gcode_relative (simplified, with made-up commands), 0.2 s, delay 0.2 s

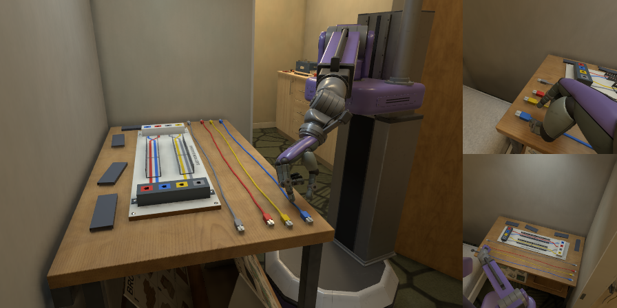R 533 430 31, 9 49 -87, 98 -17 0, 10, tips 15 27 122, 15 68 123, 6 36 87, -9 32 78, -19 32 70. Base. Camera 912 916 349, -38 -86 -35, -91 41 0

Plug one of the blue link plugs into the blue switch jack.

G91 G1 X0.2 Y10.8 Z-10.0 A0.0 B0.0 C0.0 S9.3
